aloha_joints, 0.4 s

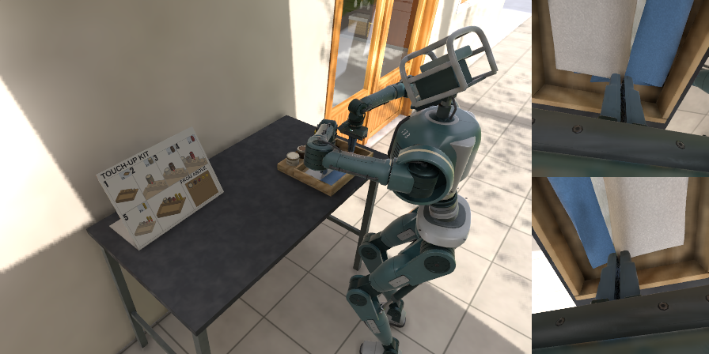R joints 74 70 -84 128 -100 86 -15, 345 -273 65, 0 -1 -100, 95 -30 0, 2. L joints 91 4 -102 88 92 -78 156, 410 -60 63, 0 0 -100, -95 31 0, 3. Torso joints 375. Base. Camera 88 1220 1014, 33 -72 -60, -91 -41 -1
[1.591, 0.068, -1.781, 1.542, 1.600, -1.362, 2.725, 0.02, 1.292, 1.224, -1.473, 2.233, -1.750, 1.506, -0.259, 0.02, 0.375, 0.000, 0.000, 0.000]

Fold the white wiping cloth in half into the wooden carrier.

[1.573, 0.087, -1.842, 1.638, 1.558, -1.299, 2.807, 0.03, 1.255, 1.241, -1.552, 2.300, -1.838, 1.439, -0.193, 0.02, 0.375, 0.000, 0.000, 0.000]
